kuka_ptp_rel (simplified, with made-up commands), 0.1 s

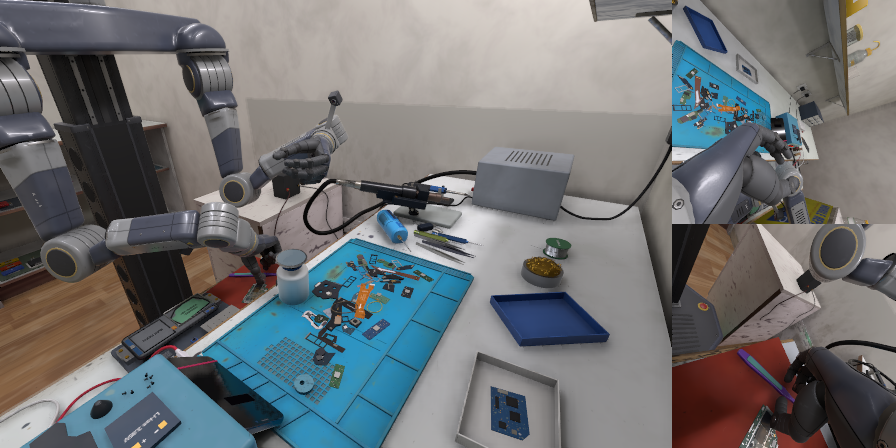R joints -8 18 -21 82 47 -89 -97, 372 58 698, 17 17 -97, -56 83 5, 11, tips 17 28 107, 18 66 108, 6 43 75, -10 40 66, -21 39 59. L joints -11 21 39 100 73 -106 43, 440 93 978, -28 -96 7, -90 29 34, 24, tips 15 -27 124, 24 -66 125, 6 -66 125, -10 -40 66, -22 -39 60. Torso joints 506. Base. Camera 881 -358 1149, -52 73 -45, 82 57 -4

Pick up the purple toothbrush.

R: PTP_REL {A1 -0.01, A2 -0.06, A3 -0.01, A4 -0.22, A5 -0.01, A6 0.19, A7 -0.18}
R: GRIP(11.5)
L: PTP_REL {A1 0.02, A2 0.02, A3 0.00, A4 -0.05, A5 -0.01, A6 -0.01, A7 -0.02}
L: GRIP(24.2)
